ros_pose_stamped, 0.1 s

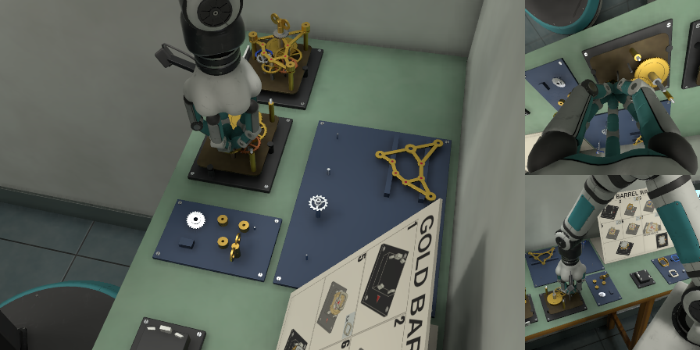R 511 -19 63, -1 0 -100, 97 -25 0, 3, tips 0 -9 146, 10 -2 145, 6 8 146, -5 9 145, -8 -2 145. Base. Camera 421 -609 711, 14 61 -78, 95 -30 -6
pose: {position: {x: 0.5107, y: -0.0191, z: 0.0630}, orientation: {x: -0.789, y: -0.614, z: 0.003, w: 0.000}}
gripper: {position: 0.0034}
thumb: {thumb_x: 0.0000, thumb_y: -0.0089, thumb_z: 0.1456}
index: {index_x: 0.0103, index_y: -0.0024, index_z: 0.1448}
middle: {middle_x: 0.0061, middle_y: 0.0083, middle_z: 0.1455}
ring: {ring_x: -0.0050, ring_y: 0.0086, ring_z: 0.1447}
little: {little_x: -0.0085, little_y: -0.0022, little_z: 0.1454}
base: {forward: 0.0000, left: 0.0000, turn_left: 0.000}

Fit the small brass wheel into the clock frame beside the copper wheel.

pose: {position: {x: 0.5105, y: -0.0192, z: 0.0625}, orientation: {x: -0.789, y: -0.614, z: 0.003, w: 0.000}}
gripper: {position: 0.0062}
thumb: {thumb_x: 0.0000, thumb_y: -0.0106, thumb_z: 0.1460}
index: {index_x: 0.0119, index_y: -0.0027, index_z: 0.1453}
middle: {middle_x: 0.0066, middle_y: 0.0099, middle_z: 0.1458}
ring: {ring_x: -0.0055, ring_y: 0.0099, ring_z: 0.1451}
little: {little_x: -0.0102, little_y: -0.0033, little_z: 0.1457}
base: {forward: -0.0002, left: 0.0000, turn_left: 0.000}
